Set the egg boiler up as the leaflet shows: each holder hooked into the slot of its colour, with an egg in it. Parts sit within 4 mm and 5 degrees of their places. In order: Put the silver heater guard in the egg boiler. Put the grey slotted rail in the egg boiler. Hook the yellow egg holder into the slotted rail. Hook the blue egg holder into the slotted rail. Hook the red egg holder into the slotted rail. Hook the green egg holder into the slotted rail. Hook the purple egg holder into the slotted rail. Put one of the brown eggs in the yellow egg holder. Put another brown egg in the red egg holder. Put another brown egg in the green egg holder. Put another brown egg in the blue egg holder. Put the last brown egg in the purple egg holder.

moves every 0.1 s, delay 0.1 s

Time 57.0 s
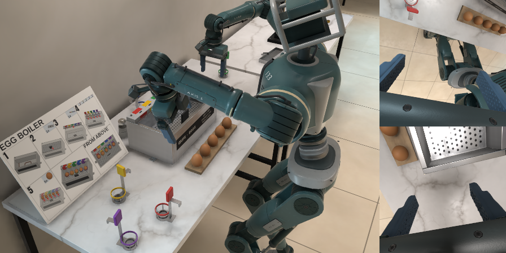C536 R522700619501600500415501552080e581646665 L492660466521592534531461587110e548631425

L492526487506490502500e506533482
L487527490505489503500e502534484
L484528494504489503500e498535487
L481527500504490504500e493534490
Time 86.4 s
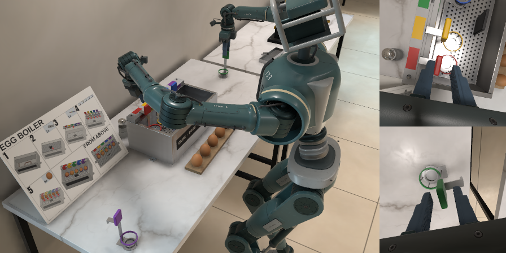C536 R545725713501600499539500592032e606661673 L458698557519592535587501451033e488655476

R500512500 L493499443500498500500e513502454
R500507500500500500468 L494504439500497500500e515504454
L494507438499497500500e517506457
L494509437499498500500e519510459
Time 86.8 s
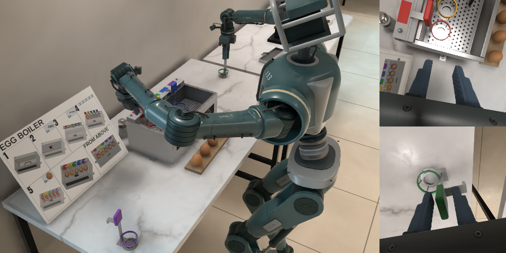C536 R545729713501600499539500592025e606662673 L455698535518591536589501454032e492656461

L494508437500498500500e520511462
R500500500 L493508437500497499500e521510466
L493509437499497499500e521507471
L493509438499497500500e521507474
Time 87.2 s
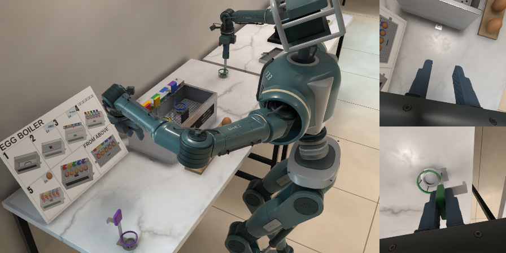C536 R545729713501600499539500592009e606662673 L452703505516592537591500458032e503661441

L494507438500497500500e520506477
L494507437500497500500
L493508437500497500500
L493509438499498500500
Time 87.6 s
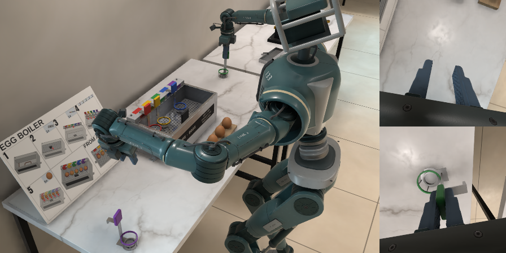C536 R545729713501600499539500592009e606662673 L450705481514591538593501462032e510663434

L494508438499498500500
L494508440500497500500
L495511449
L496512462499498500500
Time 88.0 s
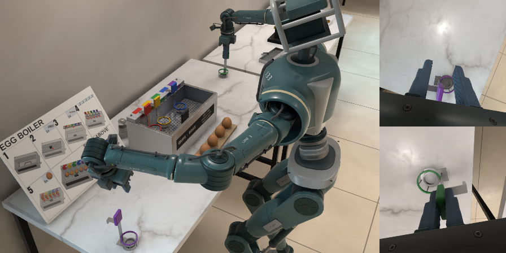C536 R545729713501600499539500592009e606662673 L447709455513591538594501466032e514666430

L497512477
L498509489
L499505496
hold
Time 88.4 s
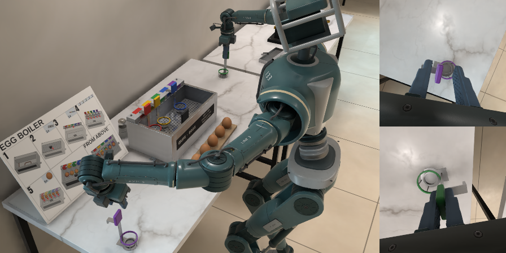C536 R545729713501600499539500592009e606662673 L446714446513592538594501467032e514667430

hold
L500500501
R500498500
R499484498500499500500
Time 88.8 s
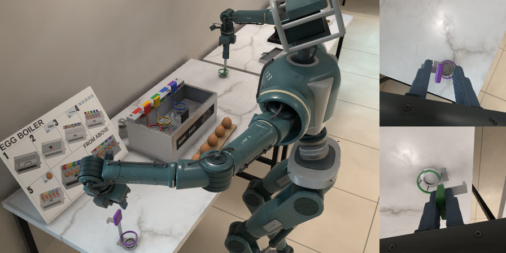C536 R545729713501600499539500592009e606662673 L446714446512592537594501467032e514667430

R497468495500498500500
R494456490500497500500
R491451484500495500500
R487454475500492500500e499483497
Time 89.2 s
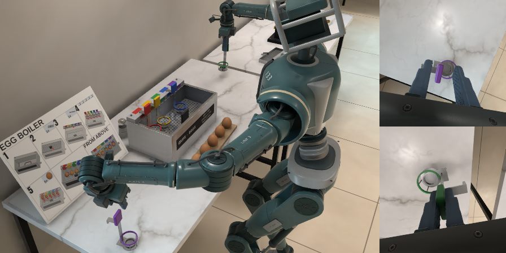C536 R542712709501600499534500594009e607658673 L446714446512592537594501467032e514667430

R482462466500489500500
R478471458500486500500
R474479451500484500500
R472483448499484500500
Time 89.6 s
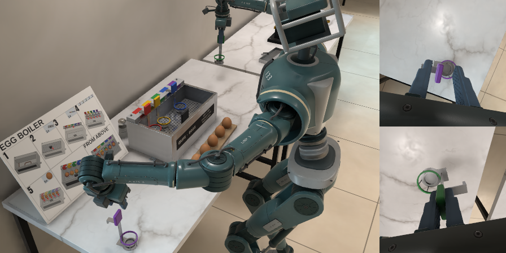C536 R533699692501600500515500599009e604652671 L446714446512592537594501467032e514667430

R472483447499483500500e480485495
R472484447499483500500e478483493
R472483447500483500500
R472484447500483500500
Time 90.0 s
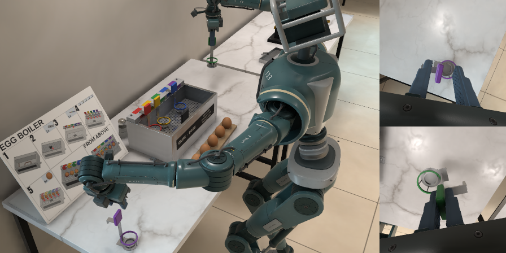C536 R521691670502600500490500600009e595646669 L446714446512592537594501467032e514667430

R472484447500483500500
R472484447499483500500
R472483447499483500500e467483481
R472484447500483500500
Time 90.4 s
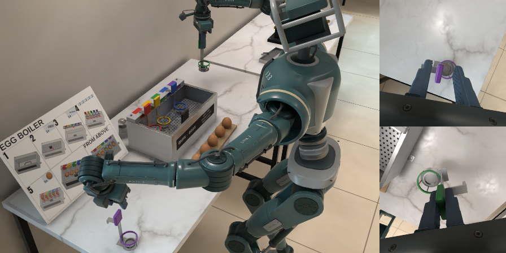C536 R509684647502600500465501594009e581639662 L446714446512592537594501467032e514667430

R472483447500483501500
R472484447499483501500
R472484448499483500500
R472486448500482500500
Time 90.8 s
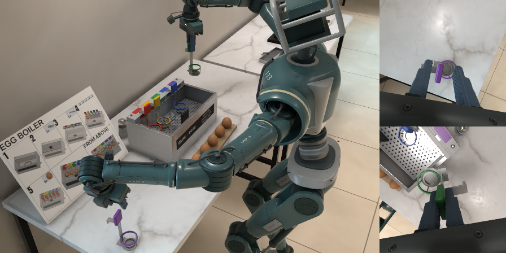C536 R497677625502600500443501582009e565634651 L446714446512592537594501467032e514667430

R472488447500482500500e466491462
R472492446500483500500
R472497448500484501500
R475509453500485501500
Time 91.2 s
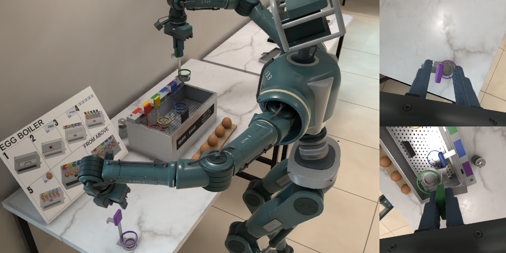C536 R484674602502600501424501565009e550632633 L446714446512592537594501467032e514667430

R479520461500487500500
R485535473500491500500
R490546483500494501500
R494549493
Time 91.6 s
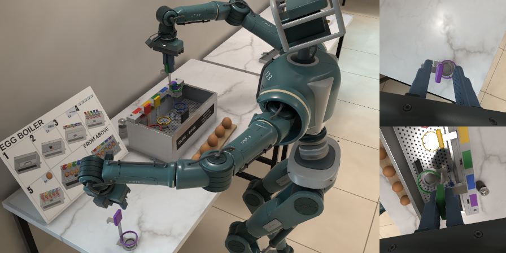C536 R478685590502600502416501554009e543637625 L446714446512592537594501467032e514667430

R494546499499499500500
R494538502
R494529504500500500500
R495518503
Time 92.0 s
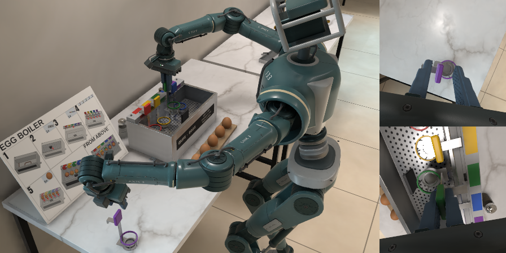C536 R475703590502600501415501552009e540646626 L446714446512592537594501467032e514667430

R497511502
R498505501
hold
hold
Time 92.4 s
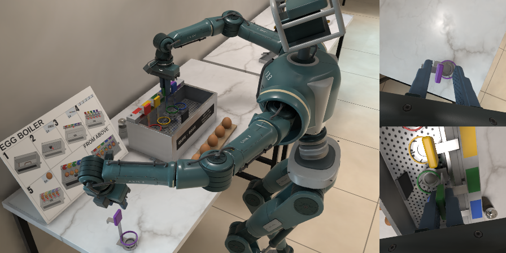C536 R474707591501600501415500552009e539649626 L446714446512592537594501467032e514667430

hold
R500501501
R500503501
R500505501
R500506500e500499499
R500506500
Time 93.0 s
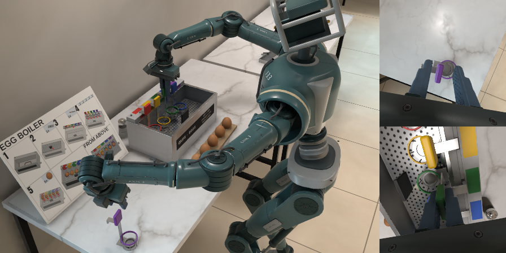C536 R474709591501600501415500552009e539650626 L446714446512592537594501467032e514667430

R500505499
R500505500
R500505500
R500504500
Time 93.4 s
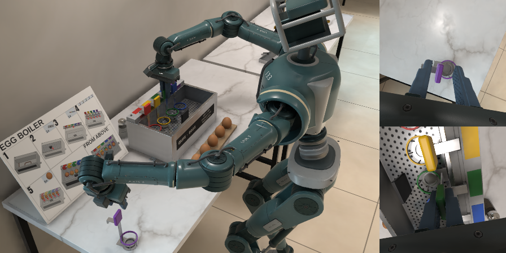C536 R474711591501600501415500552009e538650626 L446714446512592537594501467032e514667430

R500502500
hold
hold
R500500500500500500514
hold
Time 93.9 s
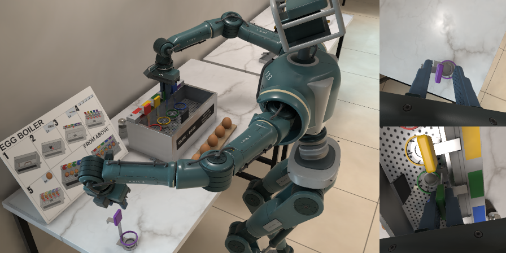C536 R474712591501600501415500552009e538651627 L446714446512592537594501467032e514667430

hold
hold
hold
hold
R500488500 L500508500
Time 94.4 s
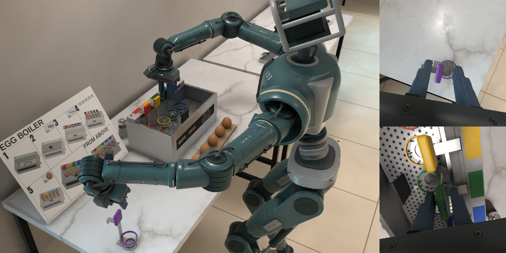C536 R474712591501600501415500552023e538651627 L446714446512592537594501467032e514667430

R502476500 L500517500
R508471497499503501500 L500522499
R516473495497507502532 L500522499
R528479492495512503500 L500520500
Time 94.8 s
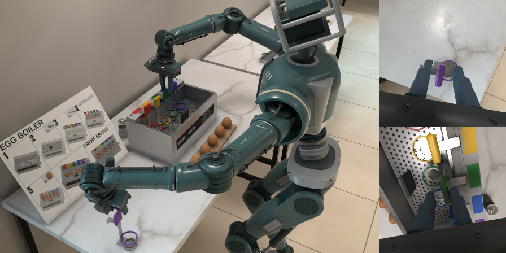C536 R476703590500600500416500555024e540647627 L446721446513592537594501467032e514668430

R539489489493516505500 L500517500
R546502486492518507500 L500512500
R549512485492520507500e531489532 L500507500500500500468
R550519485492521508500e529489526 L500503500e499497501
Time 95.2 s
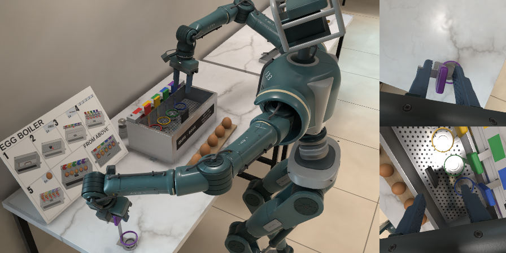C536 R495701584488599491434499576055e554639643 L446727446513592537594501467029e513670431

R550522486493521508500
R549525486494520508500
R546528487495519508500
R540533490496516507500
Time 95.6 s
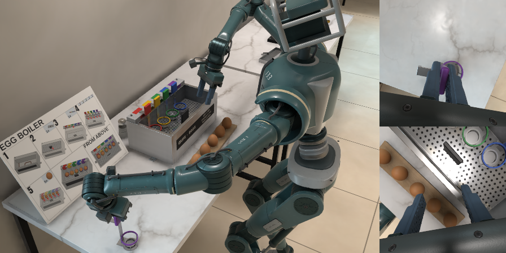C536 R515712579471595490460498592055e562635648 L446728446513592537594500467010e513669431

R533538492497513506500
R523539494497510504500
R515535496498507503500e481519493
R508525498
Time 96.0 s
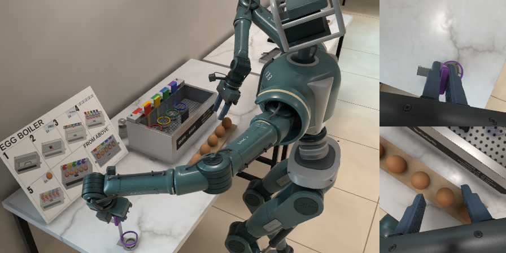C536 R525728576462592492474498597055e555641646 L446728446513592537594500467009e513669431

R503515499
R500506500500501500500
R500502500
hold
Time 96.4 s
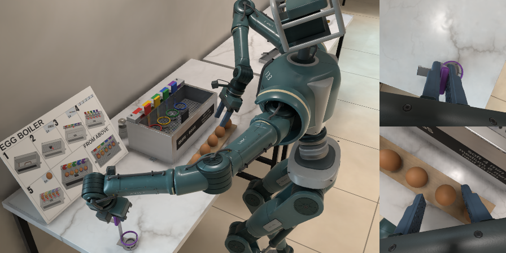C536 R526732576461592492476498597055e553644645 L446728446513592537594501467009e513669431

hold
L501484503
L501467506500501500500
L503454512
L505450518
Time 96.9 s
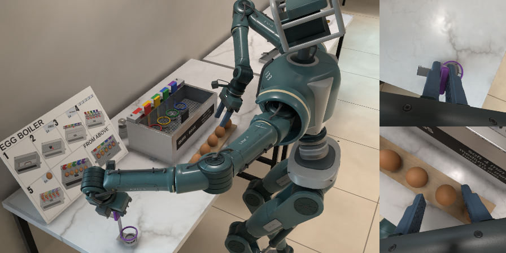C536 R526732576461592492476498597055e553644645 L446719448513592537594501466009e514667430

L508454527
L511463538500501500500
L514474549501502500500
L515483556501502499500e499494502
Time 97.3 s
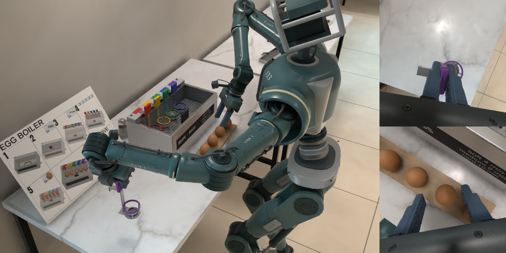C536 R526732576461592492476498597055e553644645 L450701461513592537594501465009e515665429

L516487559500502499500e495493505
L517488561500502500500e491493508
L517488561501502500500e489493510
L517488561501502500500e487491513
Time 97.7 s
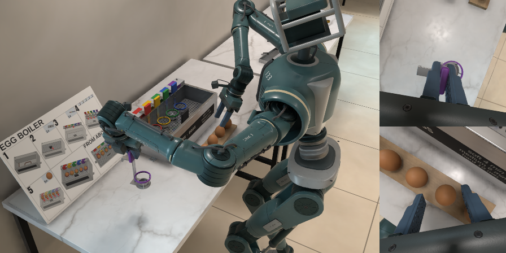C536 R526732576461592492476498597055e553644645 L456696483514592537593500463009e513662431

L517488560
L516488560500502500500
L516487561
L517488561501502499500e479487529
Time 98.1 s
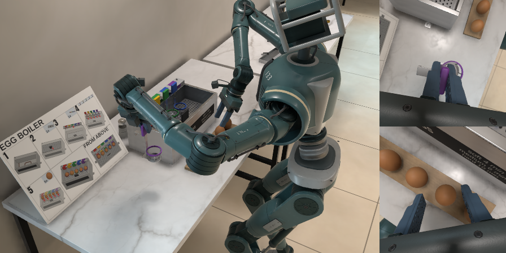C536 R526732576461592492476498597055e553644645 L464690512516592536592500460009e504657441

L517488560501502500500e480485532
L516488560500502500500e481483536
L516487560500502500500e482483540
L516487560e484485543
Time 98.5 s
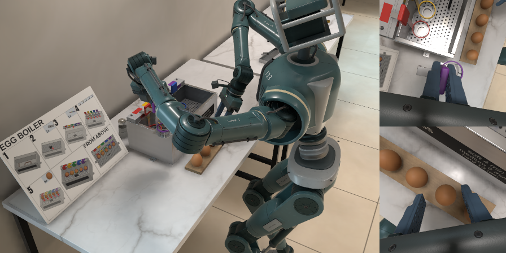C536 R526732576461592492476498597055e553644645 L472684538517592536590500457009e496650457

L517487560501502500500e486486546
L517488560501502500500e489486549
L517488560501502500500e493485551
L517488560e496487554
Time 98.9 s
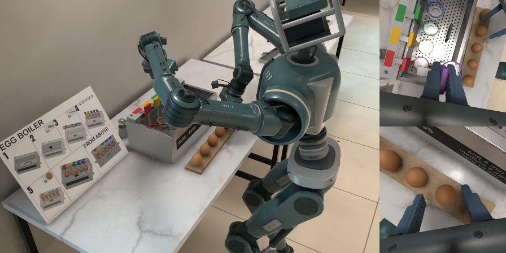C536 R526732576461592492476498597055e553644645 L478680561518592536589499455009e492645473

L517487560500502500500e500489556
L517488560e505490558
L516490561501502500500e510492559
L516494560e513496558
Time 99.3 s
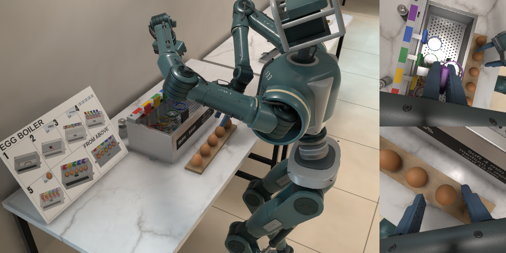C536 R526732576461592492476498597055e553644645 L486674590520592535588499452009e493640503

L515503554501501501500e513502554
L513516546500501501500e513508544
L508532533500501500500e506516530
L504545522e500520517
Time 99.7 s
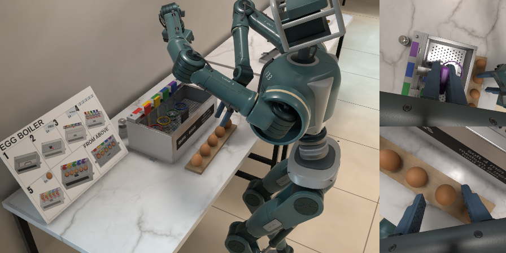C536 R526732576461592492476498597055e553644645 L493677612520592534587500450009e498643523

L500550512
L497548507
L495540504
L494531503
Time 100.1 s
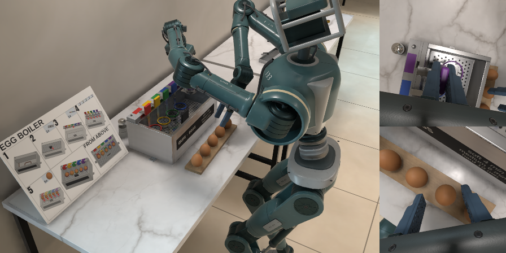C536 R526732576461592492476498597055e553644645 L492695617520592535587499450009e497650525

L494520503
L496512502
L498505501
hold
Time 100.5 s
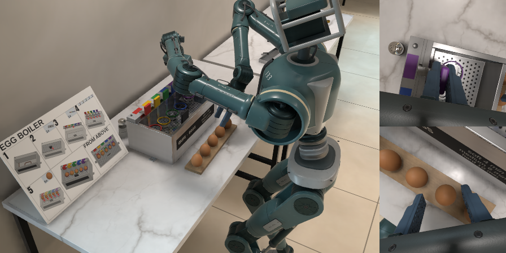C536 R526732576461592492476498597055e553644645 L490706618520592535587499450009e496657527

hold
hold
L500501500
L500503500
L500505500
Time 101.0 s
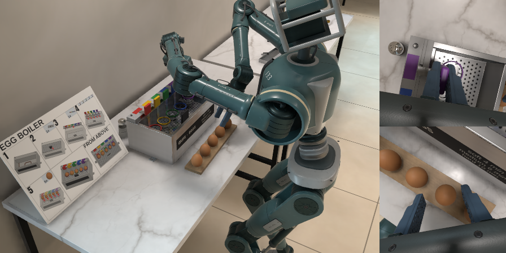C536 R526732576461592492476498597055e553644645 L490707618520592535587499450009e496657527

L499506500
L500506500
L500506500
L500506500e500500500
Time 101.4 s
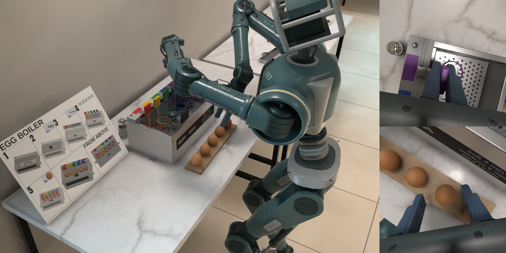C536 R526732576461592492476498597055e553644645 L490709619520592535587499451009e496658527

L500505500e500500500
L500503500
L500503500
L500501500
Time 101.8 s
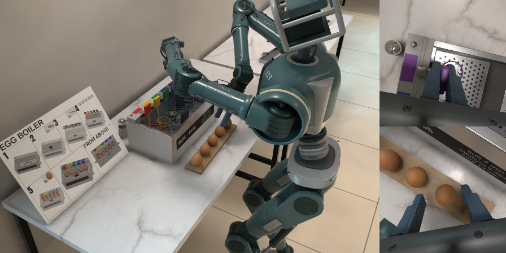C536 R526732576461592492476498597055e553644645 L490711619520592535587499451009e496658527

hold
hold
L500500500500500500514
hold
hold
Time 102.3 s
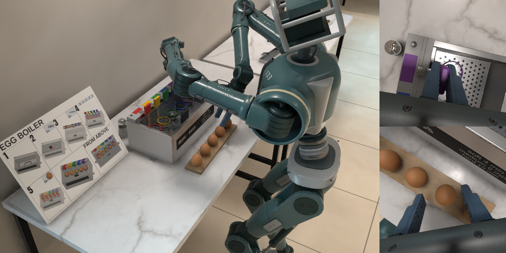C536 R526732576461592492476498597055e553644645 L490711619520592535587499451015e495659527

hold
hold
hold
R500510500 L500487499
R500519500 L500475496
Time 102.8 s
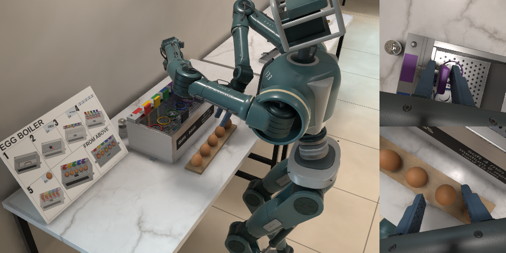C536 R526733576461592492476498597055e552645645 L490709618520592534587499450023e496658527

R500523500e491518497 L498470486499500501500
R500521500e492516497 L497473474497500502540e495479478
R500516500e495512498 L495480459496500502540e491478465
R500510500500500500496 L494487447495500503540e489481454
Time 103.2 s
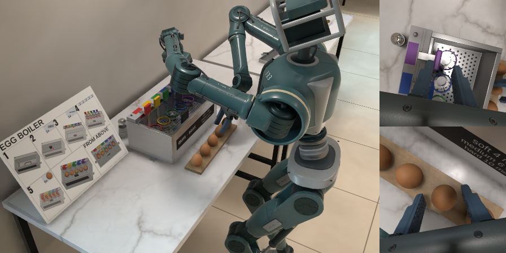C536 R526742576461592492476498597055e549652644 L489698608518593532587500451037e493650517

R500505500 L493494438494501503540e489488448
R500501500500500500496 L492498435493501503534e493489447
L492501435493500503500e496492447
R500500500500500500496 L492502435493500504500e500494447
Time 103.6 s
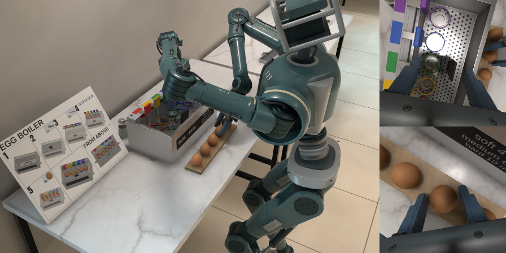C536 R526743576461592492476498597048e549653644 L486696585514596525587500450069e490646500

L492503434493500504500e503497447
R500500500500500500496 L492503434493500503500e506499448
L492504434493500503500e509501449
R500500500500500500496 L492504434493500503500e512504451
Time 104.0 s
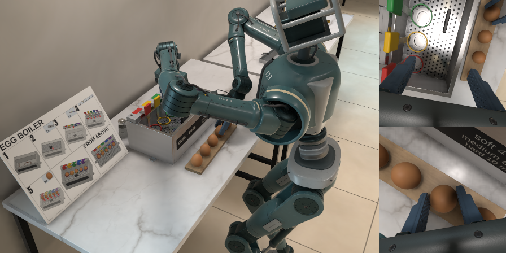C536 R526743576461592492476498597041e549653644 L483697557509598516587501450080e491644478

L492504434493500503500e515507451
R500500500500500500496 L492504435493500504500e518507453
L493504440493500504500e519508458
R500500500500500500505 L494503447494501503500e519510463
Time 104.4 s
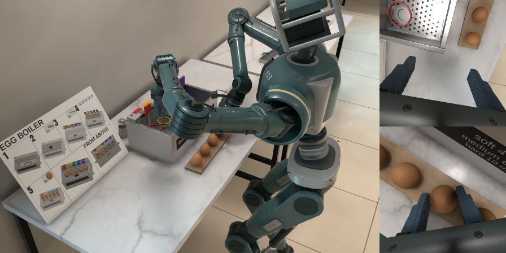C536 R526743576461592492476498597041e549653644 L480699527502600506587501451080e500647452

L495502460e515509474
L496501474497500501500
L498501488
hold
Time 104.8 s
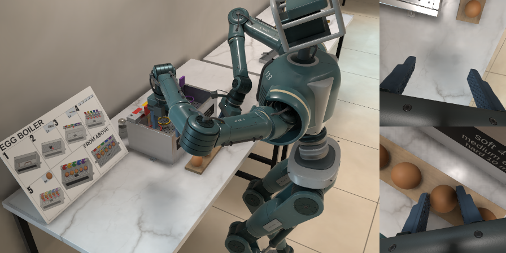C536 R526743576461592492476498597041e549653644 L478700515500600502587501450080e504650444

hold
R499484500
R498467500500501500500 L500500499
R493454499500503500500e516463500
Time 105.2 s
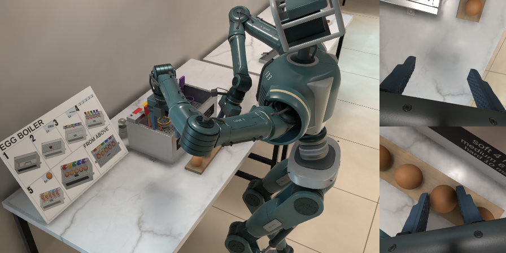C536 R525739576461592492476498597041e549651645 L478700515500600502587500450080e504650444

R486448499500506500500e518460497 L500500500
R479445499500509500500e518463495
R472446499500511500500e514470493
R464452498500515500500
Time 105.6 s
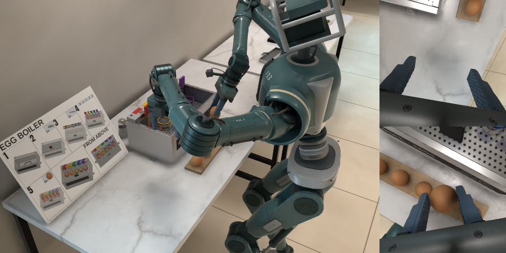C536 R517714576460592497488498599041e558633643 L478700514500600502587500450080e504650444

R457459497500518500500
R450468497500521500500
R445475497500524500500
R442478497500525500500
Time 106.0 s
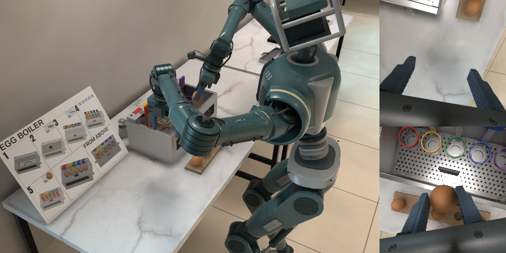C536 R500700575461592507514499599041e556628637 L478700514500600501587500450080e504650444

R443481497500524501500
R450493498500521501500
R460508499501517501500
R474528500501511501500e483515477
